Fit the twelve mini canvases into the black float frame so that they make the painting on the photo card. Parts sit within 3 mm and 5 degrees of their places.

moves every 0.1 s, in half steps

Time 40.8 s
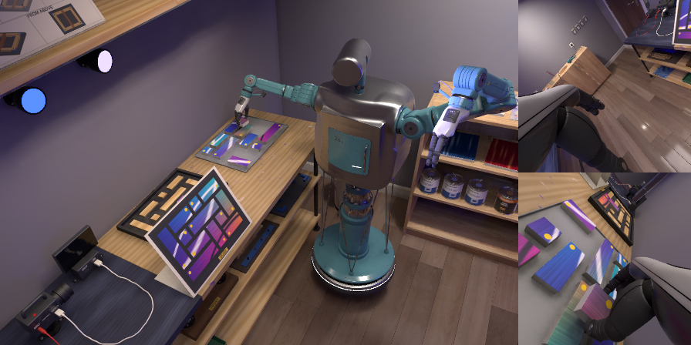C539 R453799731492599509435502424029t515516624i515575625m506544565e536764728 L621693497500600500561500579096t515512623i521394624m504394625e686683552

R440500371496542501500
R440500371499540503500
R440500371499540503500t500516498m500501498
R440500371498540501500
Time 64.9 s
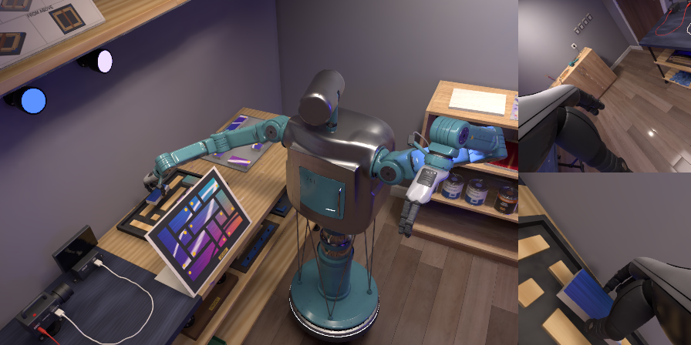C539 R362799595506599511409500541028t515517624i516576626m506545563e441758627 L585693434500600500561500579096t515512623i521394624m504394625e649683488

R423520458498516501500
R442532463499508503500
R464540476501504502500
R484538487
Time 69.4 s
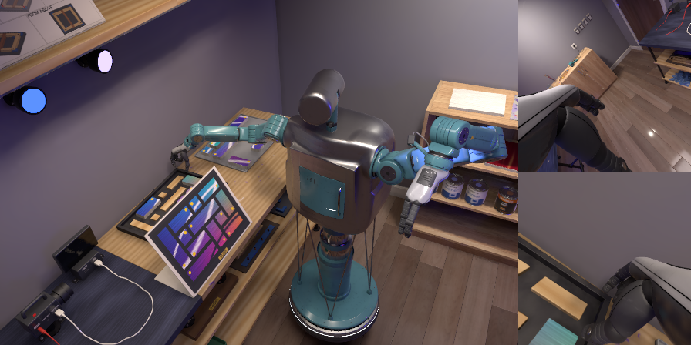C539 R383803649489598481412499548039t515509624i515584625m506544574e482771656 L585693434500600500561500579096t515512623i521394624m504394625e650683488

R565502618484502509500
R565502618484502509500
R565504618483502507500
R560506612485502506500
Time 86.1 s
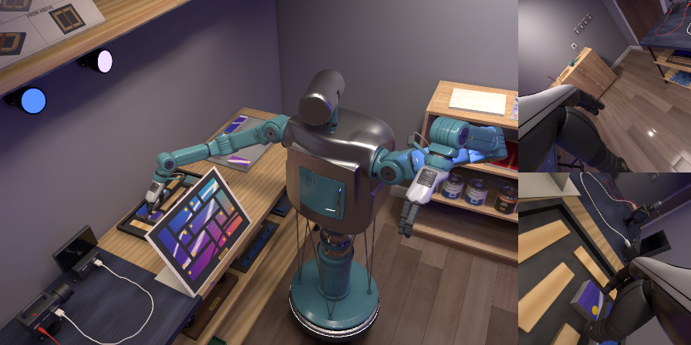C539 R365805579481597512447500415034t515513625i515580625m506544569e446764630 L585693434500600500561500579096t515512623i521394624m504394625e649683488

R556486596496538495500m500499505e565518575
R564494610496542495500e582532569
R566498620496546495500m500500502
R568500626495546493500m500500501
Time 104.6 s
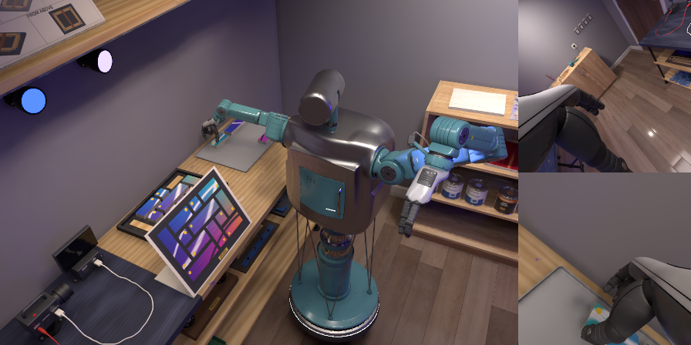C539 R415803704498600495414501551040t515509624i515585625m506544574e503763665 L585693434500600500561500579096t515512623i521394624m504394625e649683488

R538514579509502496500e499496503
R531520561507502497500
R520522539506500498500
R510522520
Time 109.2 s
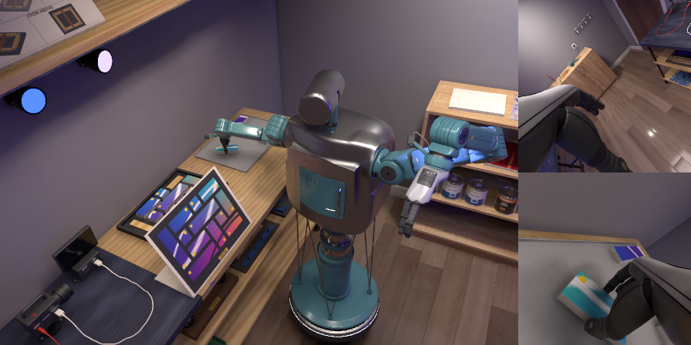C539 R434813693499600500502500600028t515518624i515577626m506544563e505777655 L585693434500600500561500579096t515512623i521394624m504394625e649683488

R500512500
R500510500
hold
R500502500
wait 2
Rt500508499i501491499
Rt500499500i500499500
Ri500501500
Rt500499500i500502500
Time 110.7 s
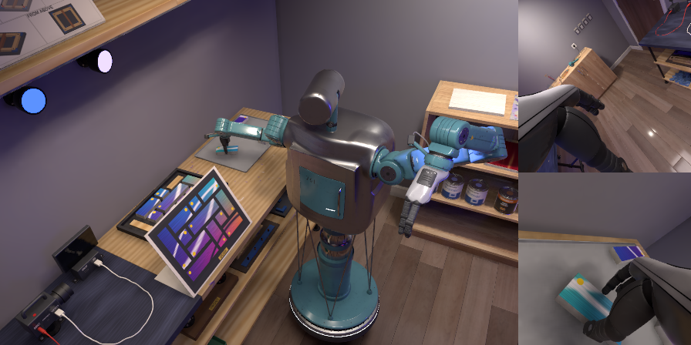C539 R434811693499600500502500600032t515514624i515580626m506543565e505777655 L585693434500600500561500579096t515512623i521394624m504394625e649683488

R500462500500474496500m500500508e515474520
R500468500501458493500t500495500i500504500m500500506
R501478502501446491500m500500505
R500486500501438491500
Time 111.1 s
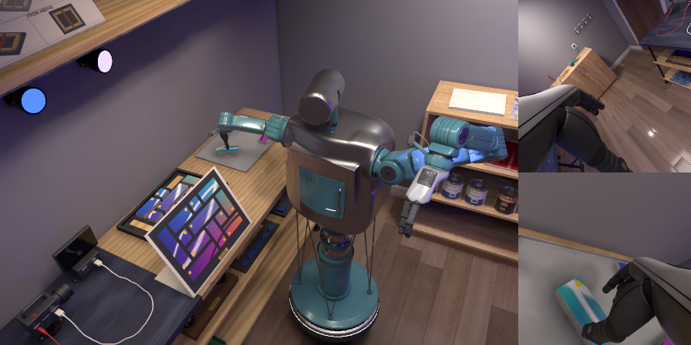C539 R434805693505600501469500595038t515510624i515583626m506543573e510772659 L585693434500600500561500579096t515512623i521394624m504394625e649683488

R497488499503432492500
R499490498505428491500e542478507
R499492498505428491500e536492498
R499496498506428493500e529506491
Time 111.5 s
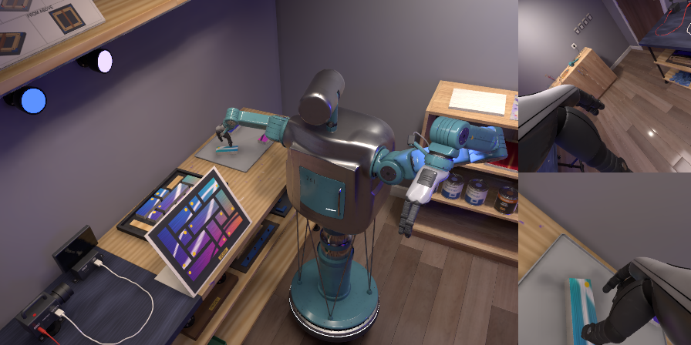C539 R434803693509599509426501567039t515509624i515584626m506543574e518767661 L585693434500600500561500579096t515512623i521394624m504394625e650683488

R502498499509428494500e527502491
R502498499509428494500e523502493
R504498499509428496500e518496497
R501500497510428498500e513502495
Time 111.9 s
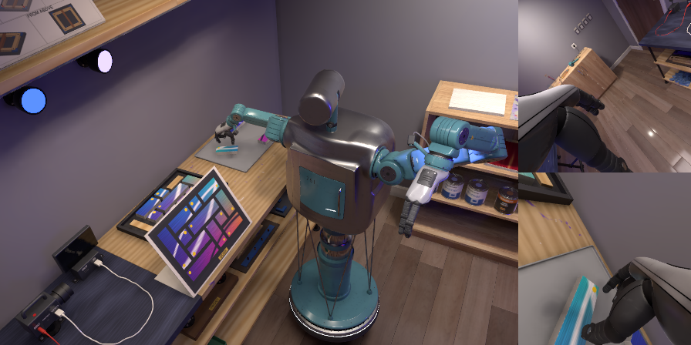C539 R434803692505598519402501521039t515509624i515584626m506543574e523768659 L585693434500600500561500579096t515512623i521394624m504394625e649684488

R502500499511426500500
R504502499511426500500e500500500
R504502500512428502500e493506499
R504502499510428503500
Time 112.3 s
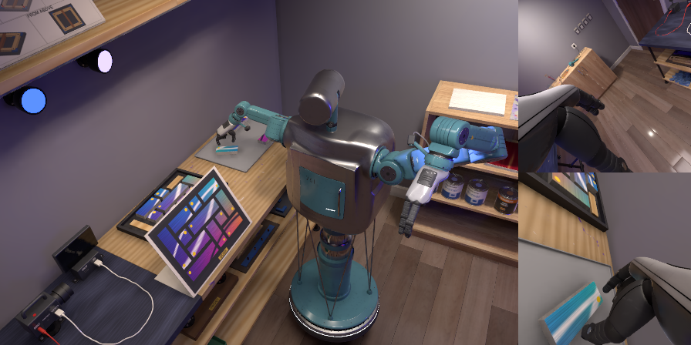C539 R434803692491596526405500469039t515509624i515584626m506543574e524768659 L585693434500600500561500579096t515512623i521394624m504394625e649683488

R504502500510426504500
R504504500510426504500
R503504501509428507500
R503506501507428508500
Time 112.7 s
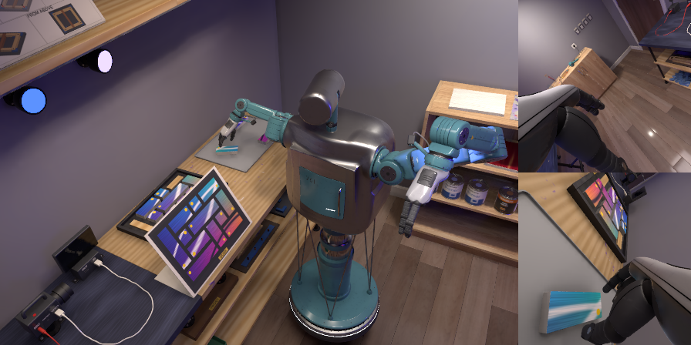C539 R435803692473593523434500425039t515509624i515584626m506543574e520764662 L585693434500600500561500579096t515512623i521394624m504394625e649683488

R503506503506426509500
R504508505506430509500
R504510505504438509500
R503512503503448507500
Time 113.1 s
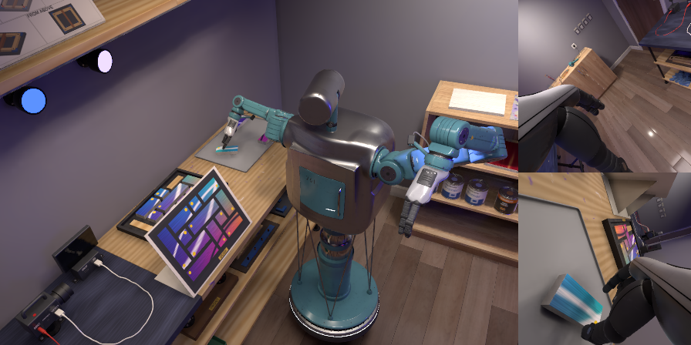C539 R435805693459591509476499403039t515509624i515584626m506543574e510761665 L585693434500600500561500579096t515512623i521394624m504394625e649683488

R501512502502458506500
R501514502501468504500
R501516502501480502500
R500512500501490502500
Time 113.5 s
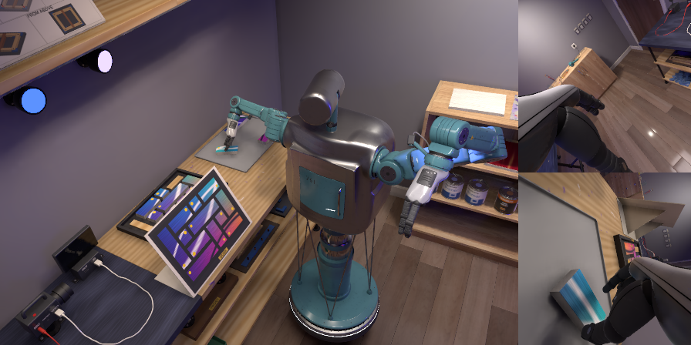C539 R435808693455589501497500400039t515509624i515584626m506543574e502759667 L585693434500600500561500579096t515512623i521394624m504394625e649683488

R500506500
hold
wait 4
R501500502
hold
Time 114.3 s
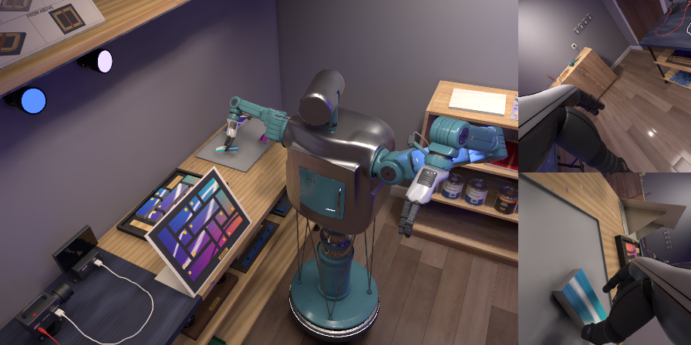C539 R435809693454589501497500400039t515509624i515584626m506543574e501759667 L585693434500600500561500579096t515512623i521394624m504394625e649683488

hold
hold
R499510498
R497518497501498497500
R497524497
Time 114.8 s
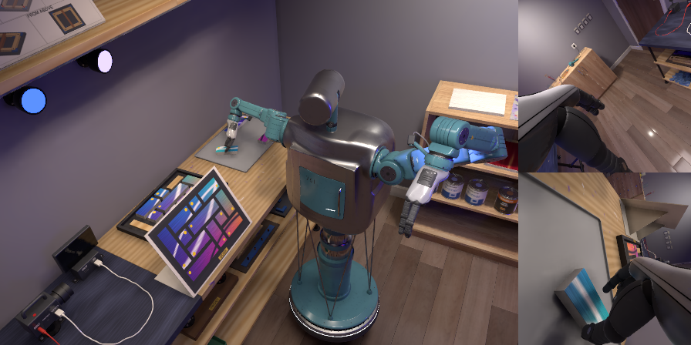C539 R435810693455589501498500400039t515509624i515584626m506543574e500759666 L585693434500600500561500579096t515512623i521394624m504394625e649683488

R499522498500500500500t500504500i500498500
R499516498t500509500i500492500
R500512500t500502500i500499500
Rt501507499i501494499m500500499
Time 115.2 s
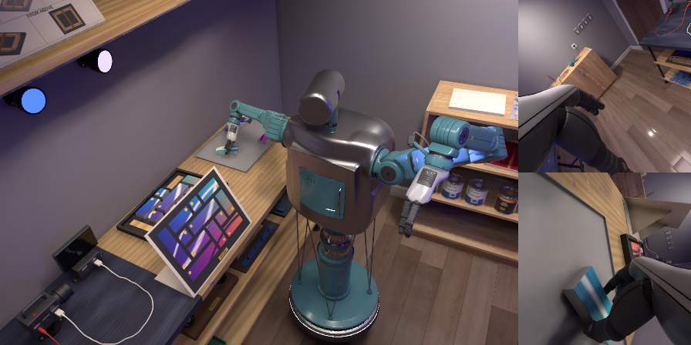C539 R435814692455589501498500400031t515515625i515579626m506543574e499761666 L585693434500600500561500579096t515512623i521394624m504394625e649683488

Rt500502500i500496500m500500501
Rt500503500i500495500
R500496500t500503500m500500501
R500482500t500510499i501491499m500500497
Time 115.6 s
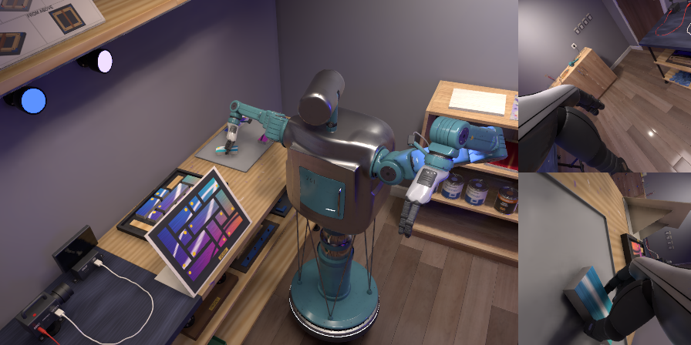C539 R434814692455589501498500400030t515515624i515577626m506543574e499761666 L585693434500600500561500579096t515512623i521394624m504394625e649683488

R500466500t501516497i502485497
R493448494500506500500m500500497
R485440484500514500500t501517497i502483497m500500497
R467448466500532500500m500500497
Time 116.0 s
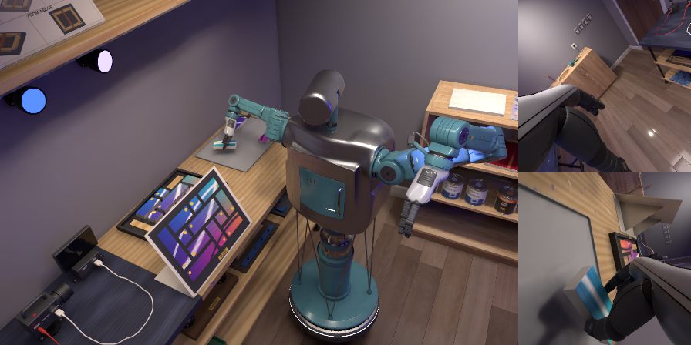C539 R432803690455589505490501400028t515517624i516576625m506544570e503759667 L585693434500600500561500579096t515512623i521394624m504394625e649683488

R449464447500550500500m500500497
R434480434500562500500i501484497m500500497
R428490428500566500500
R424496425499568503500m500500497
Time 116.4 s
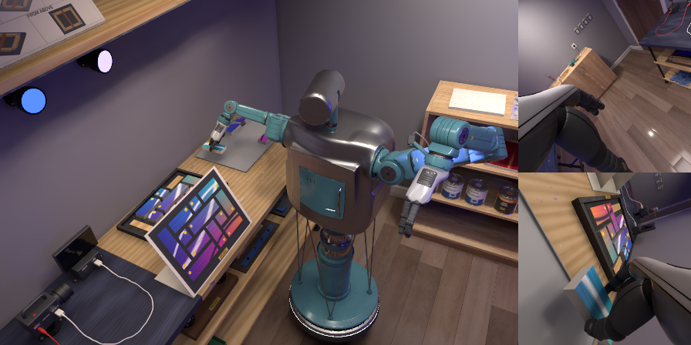C539 R419799677463590524448502415028t515517624i515576625m506544567e511765663 L585693434500600500561500579096t515512623i521394624m504394625e649683488

R424498425499568503500e490534480
R424500425501568502500m500500497e468534480
R422500424501568502500e443536477
R422500424501568502500e422538471
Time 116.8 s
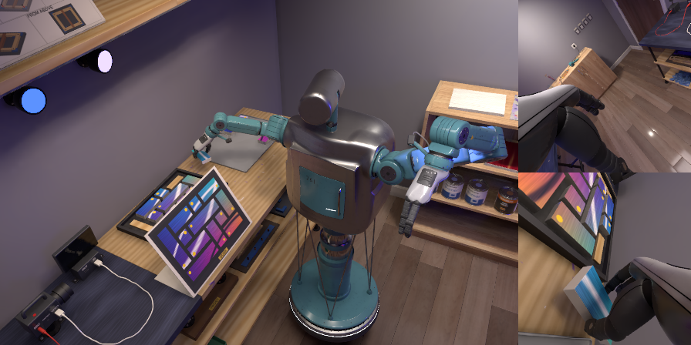C539 R404799662479589539414502450028t515517624i515576625m506544563e505772659 L585693434500600500561500579096t515512623i521394624m504394625e649683488

R423500426501568502500m500501499
R421498428501570502500
R422498430501570502500
R424500429501570502500
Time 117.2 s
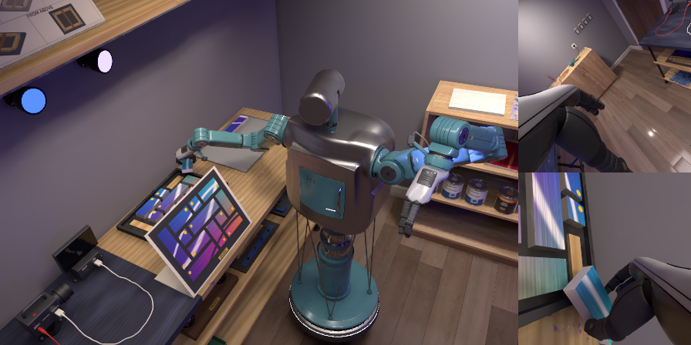C539 R389799647500589545400501498028t515517624i515576625m506545563e481778650 L585693434500600500561500579096t515512623i521394624m504394625e649683488

R425504431500568500500
R430508438502562499500
R440514447503554501500
R459524463501538502500
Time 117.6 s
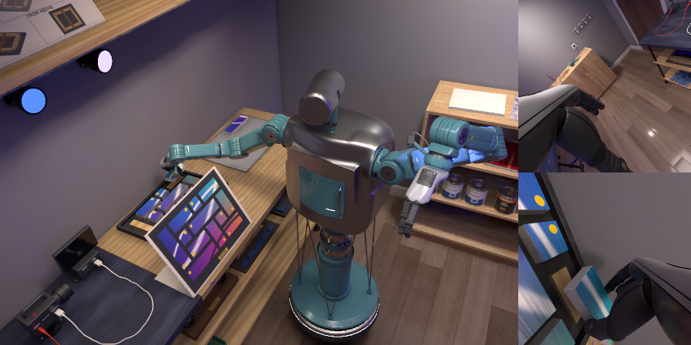C539 R376802634519589542408501540028t515517624i515576625m506545563e457774634 L585693434500600500561500579096t515512623i521394624m504394625e649683488

R475534476501522502500
R489536489501510502500
R496528495
R499516498
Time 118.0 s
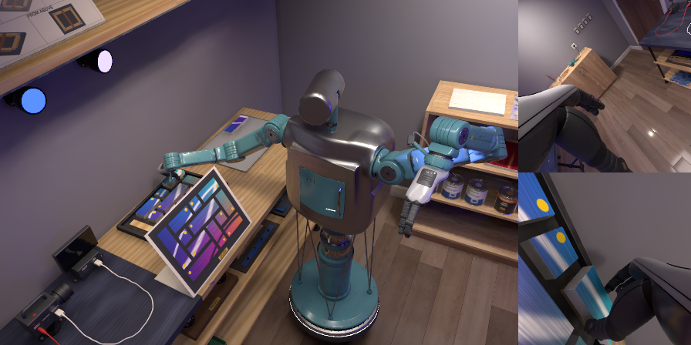C539 R374808632522589541411500546028t515517624i515576625m506545563e452774628 L585693434500600500561500579096t515512623i521394624m504394625e649683488

hold
hold
hold
R501502502498500501500
R501506502
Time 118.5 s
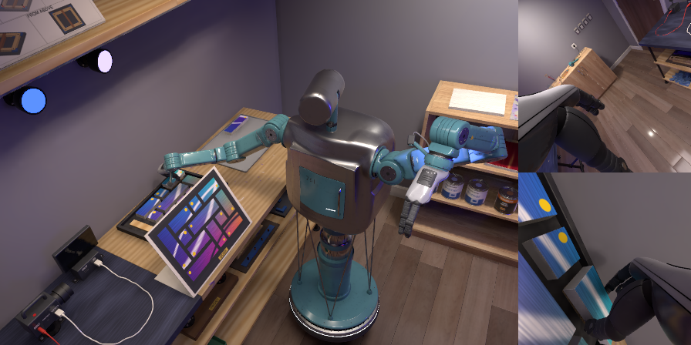C539 R374809632521589540411500546028t515517624i515576625m506545563e453774628 L585693434500600500561500579096t515512623i521394624m504394625e649683488

R501510502496502501500
R500512500
R500512500
R500512500
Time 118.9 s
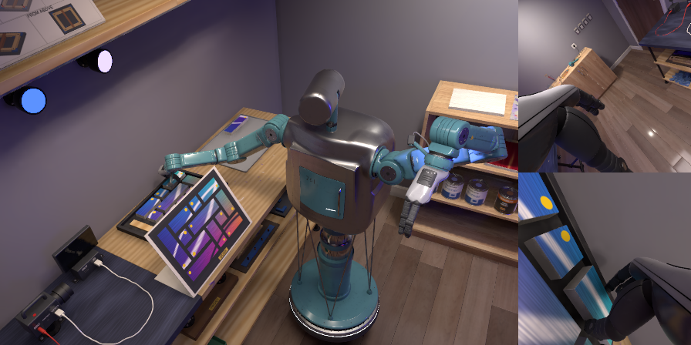C539 R374811632521590539412500547028t515517624i515576625m506545563e453775628 L585693434500600500561500579096t515512623i521394624m504394625e649683488

R500512500
R500512500
R500508500
hold
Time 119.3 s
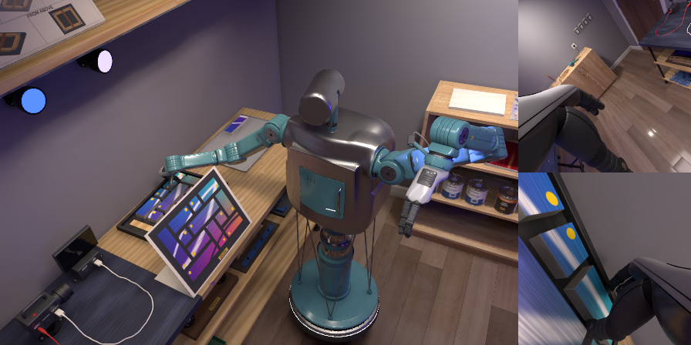C539 R374813632521590539412500547028t515517624i515576625m506545563e454776627 L585693434500600500561500579096t515512623i521394624m504394625e649683488

hold
Rt501515498i502485498
Rt501507499i501493499
Rt500499500i500501500
hold
Rt500498500i500501500
Ri500501500
Ri500501500
R500488500t500498500
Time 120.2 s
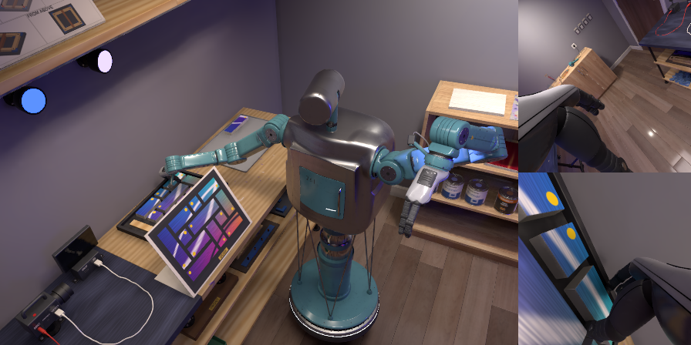C539 R374813632521590539412500547031t515515624i515579625m506545563e454776627 L585693434500600500561500579096t515512623i521394624m504394625e649683488

R501470502i500501500
R509456518
R524456538i500501500m500499503
R540468566t500495500i500505500m500499506
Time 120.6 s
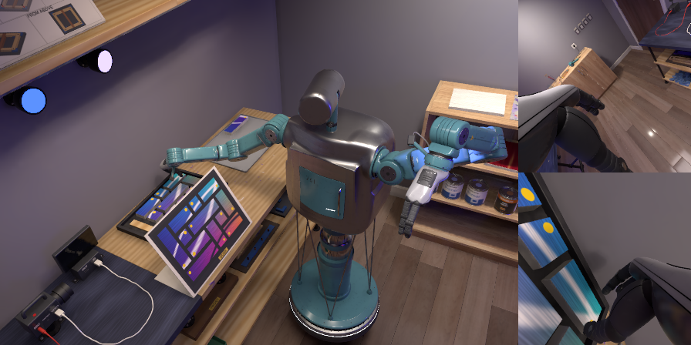C539 R377805638520590539412500547033t515513624i515580625m506544564e455774631 L585693434500600500561500579096t515512623i521394624m504394625e649683488

R551480589m500500507
R562492605m500500506e566508562
R565496614m500500505
R569500619502502499500t501500500m500500504
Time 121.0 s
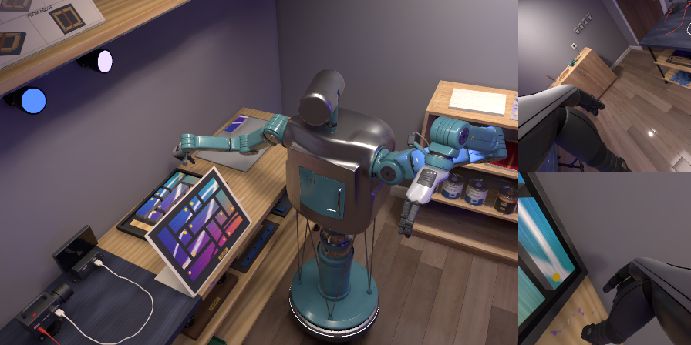C539 R390803660520590538412500547040t515509624i515584625m506543572e469776644 L585693434500600500561500579096t515512623i521394624m504394625e649684488

R569500619
R569500619
R569500619501502497500
R569500619e562490531
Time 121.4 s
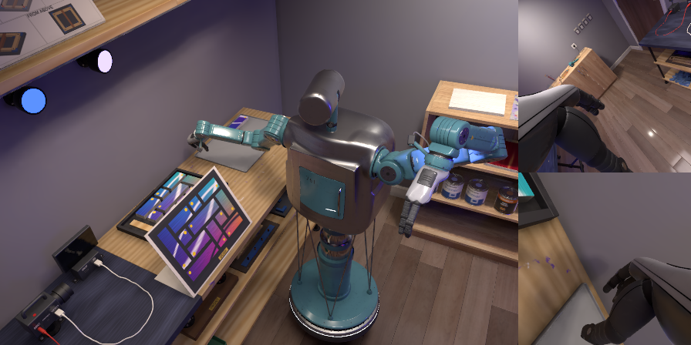C539 R404803686522590538412501548039t516509624i515584625m506544574e484777651 L585693434500600500561500579096t515512623i521394624m504394625e649683488

R569502617502502499500e559486530
R569502619e556484527
R569502619
R569500619
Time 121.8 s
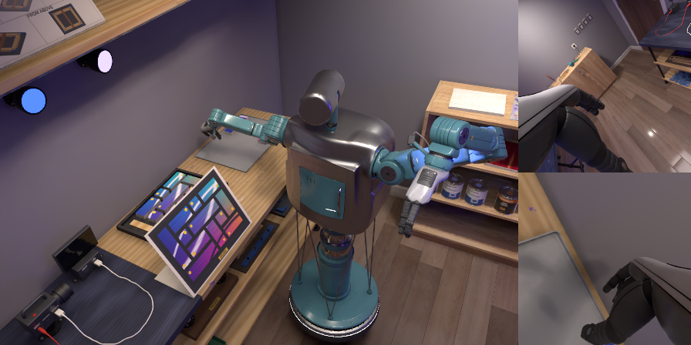C539 R419803711522590539412501548039t516509624i515584625m506544574e495774657 L585693434500600500561500579096t515512623i521394624m504394625e649683488

R569500617
R569500617502502499500
R569502619
R564504610
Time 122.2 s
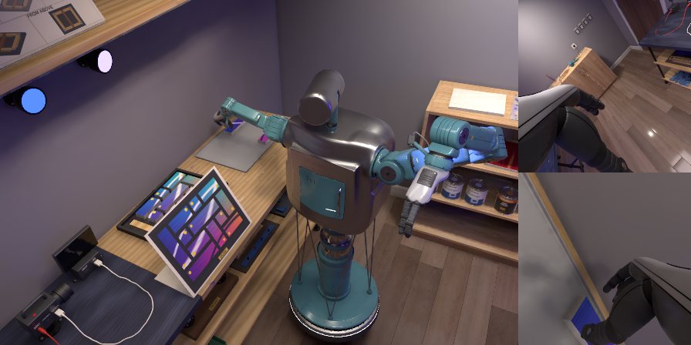C539 R433803736523589539413501549039t516509624i515584625m506544574e500767662 L585693434500600500561500579096t515512623i521394624m504394625e649683488

R559506597
R547512578503502501500
R535520561
R520524539
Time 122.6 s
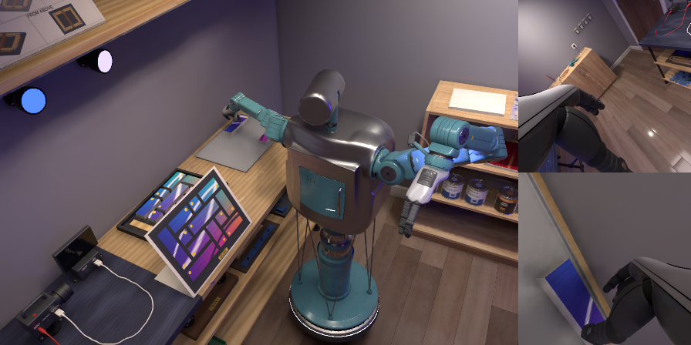C539 R442806751522589539413500550039t516509624i515584625m506544574e498760666 L585693434500600500561500579096t515512623i521394624m504394625e649683488

R511522522
R505514507
hold
R500502500
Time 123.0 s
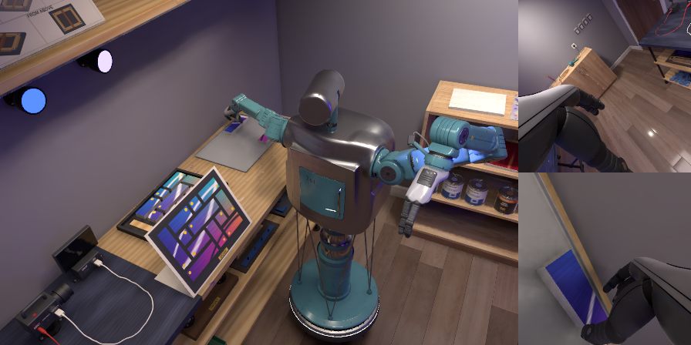C539 R443808753522589539413500550039t516509624i515584625m506544574e496759666 L585693434500600500561500579096t515512623i521394624m504394625e649683488

hold
hold
hold
R499508498
R499518498
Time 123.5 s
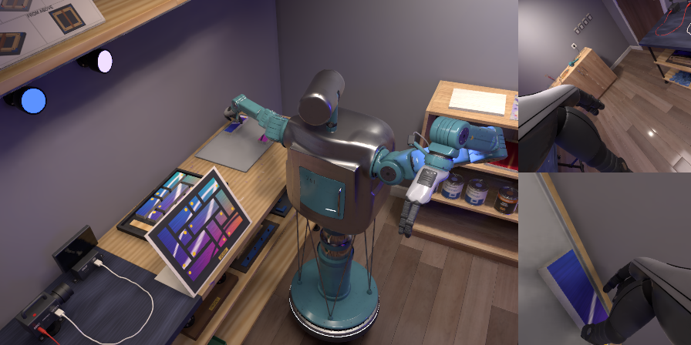C539 R443810753522589539413500550039t516509624i515584625m506544574e495760666 L585693434500600500561500579096t515512623i521394624m504394625e649683488

R499522498
R498520501t500503500i501497500
R500518500t500509500i501491500
R500512500t500502500i501498500
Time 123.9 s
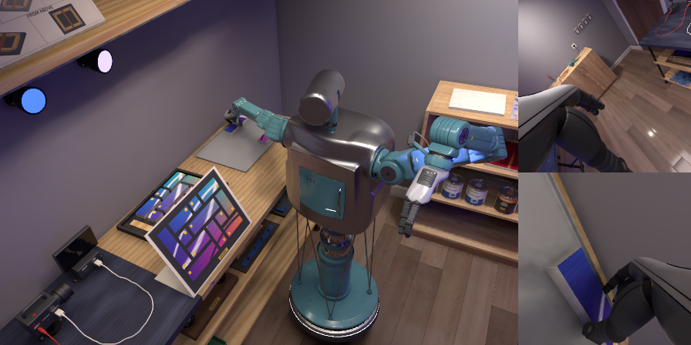C539 R443814753522589539413500550032t516514624i515579625m506544574e494761665 L585693434500600500561500579096t515512623i521394624m504394625e649683488

Rt500507500i500493500m500500499
R500502500t500512499i500488499m500500497
Rt501516498i501484498
R500498500m500500497
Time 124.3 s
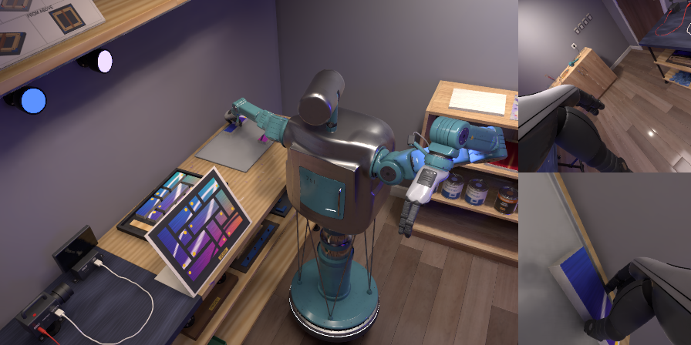C539 R443814753522589539413500550028t515516624i515576625m506544571e493761665 L585693434500600500561500579096t515512623i521394624m504394625e649683488

R500482500t501517497i502484497m500500497
R501462497m500500497
R502442488499504498500m500500497
R500434474500512500500m500500497
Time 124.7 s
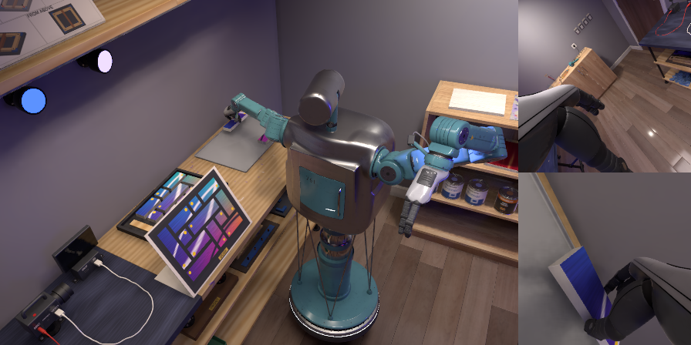C539 R443805751524589539414500552028t515517624i515576625m506544567e497760666 L585693434500600500561500579096t515512623i521394624m504394625e649683488

R500448442500524500500
R501468411500534500500m500500497
R501484385500544500500e525554471
R503492369499552498500e505556465
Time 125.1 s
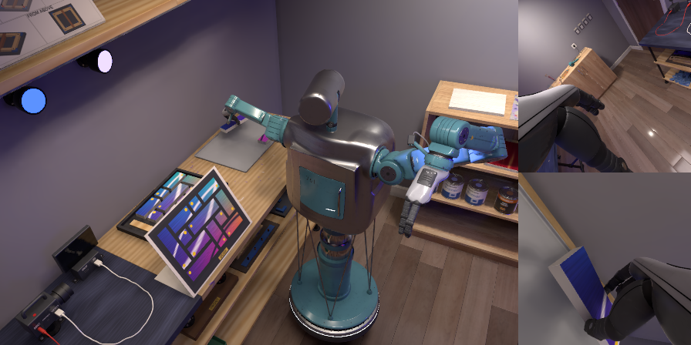C539 R444799731533589532431500572028t515517624i515576625m506544564e506767663 L585693434500600500561500579096t515512623i521394624m504394625e649683488

R503498363497554499500m500501498
R503502363497554499500
R503510374499550498500
R503520389499546498500
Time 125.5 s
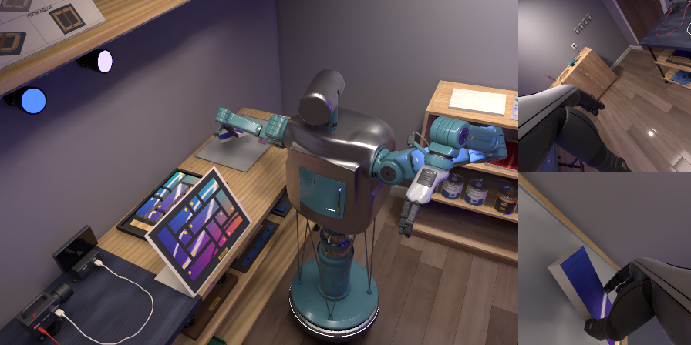C539 R446800704542589518461499592028t515517624i515576625m506545563e503777655 L585693434500600500561500579096t515512623i521394624m504394625e649683488

R502536419497534499500
R500548451497520499500
R501544476
R499532492499502498500
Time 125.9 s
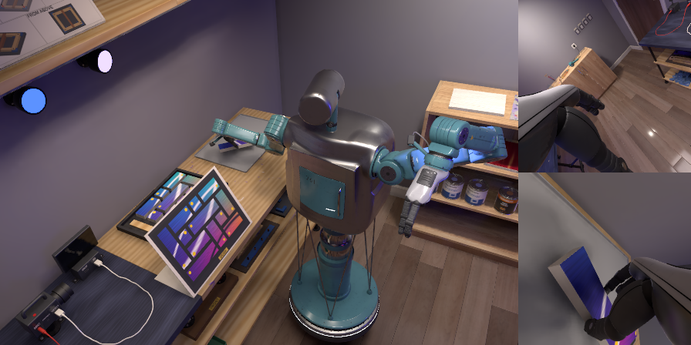C539 R446808694544589512474500596028t515517624i515576625m506545563e500783649 L585693434500600500561500579096t515512623i521394624m504394625e649683488

R499518498
R500508500
hold
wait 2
R500504500
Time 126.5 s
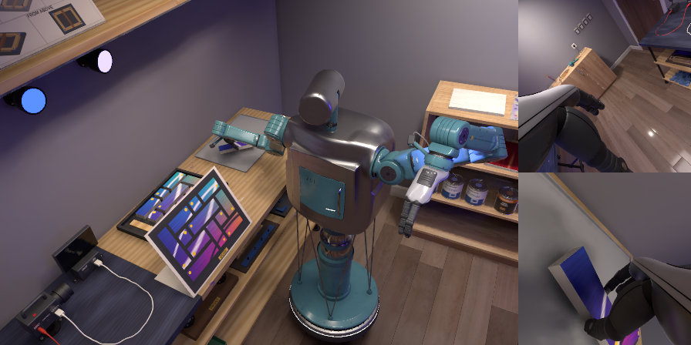C539 R446810694544589512474500596028t515517624i515576625m506545563e500784649 L585693434500600500561500579096t515512623i521394624m504394625e649683488

R500508500
R500512500501502502500
R500512500
R500512500
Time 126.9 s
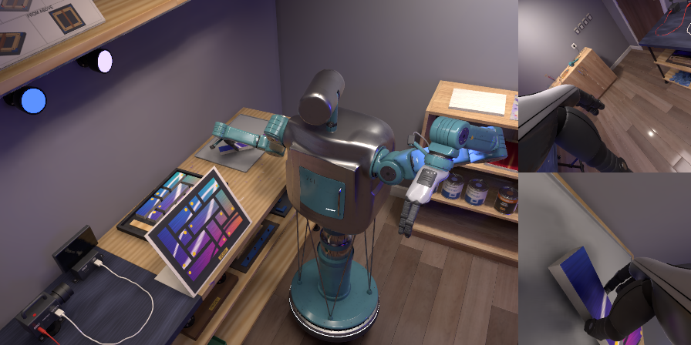C539 R446812694544589512474500597028t515517624i515576625m506545563e501784648 L585693434500600500561500579096t515512623i521394624m504394625e649683488

R500512500
R500512500
R500510500
R500506500
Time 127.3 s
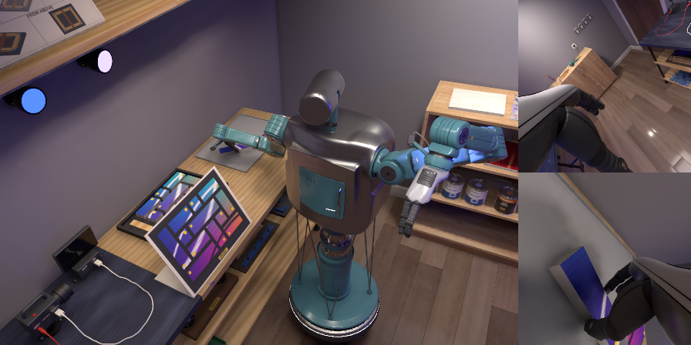C539 R446814694544589512475500597028t515517624i515576625m506545563e501785647 L585693434500600500561500579096t515512623i521394624m504394625e649683488

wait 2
Rt501513498i501487498
Rt500505500i500495500
Rt500499500i500501500
Rt500499500
Rt500498500i500502500
R500502500
R500500500
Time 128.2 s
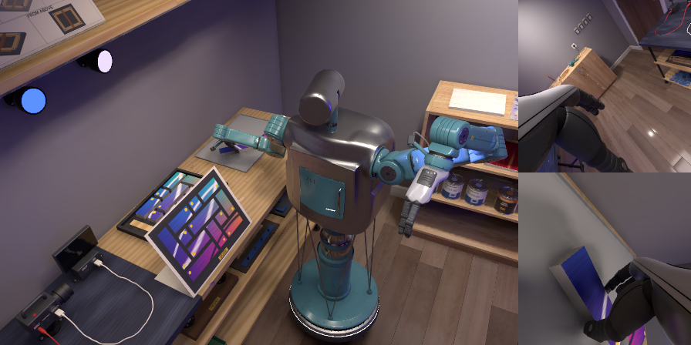C539 R446815694544589512475500597032t515514624i515579626m506545563e501785647 L585693434500600500561500579096t515512623i521394624m504394625e649683488

R500484500
R500466500500498500500m500499503
R500462500500484500500m500499505
R501466497500468500500t500498500i500502500m500499507
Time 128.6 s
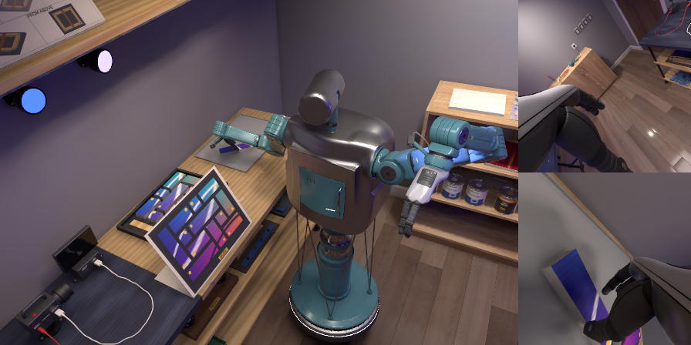C539 R446809694543589514470500595032t515514624i515579626m506544565e502784649 L585693434500600500561500579096t515512623i521394624m504394625e649683488

R503476497498452501500t500495500i500505500m500500506e555486514
R503482497499442503500m500500506
R504488499497434503500
R506490498496430501500m500500503
